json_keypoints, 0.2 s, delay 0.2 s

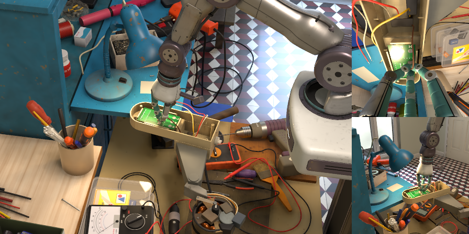R 453 -94 53, 13 -3 -99, 68 73 6, 0, tips 0 -5 125, 6 4 125, -3 2 127. Camera 310 1024 1103, 7 -73 -68, -99 -13 4
{"arm": {"points": [437.5, -90.4, 171.6, 446.1, -101.6, 52.0, 459.7, -86.9, 53.3], "thumb": [0.0, -5.4, 125.0], "index": [6.3, 3.6, 125.2], "middle": [-3.1, 1.8, 127.1]}}

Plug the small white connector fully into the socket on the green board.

{"arm": {"points": [437.9, -88.0, 170.9, 446.3, -99.5, 51.3, 460.1, -84.6, 52.6], "thumb": [0.0, 3.1, 121.0], "index": [-1.0, -0.3, 120.8], "middle": [5.4, -3.2, 122.6]}}
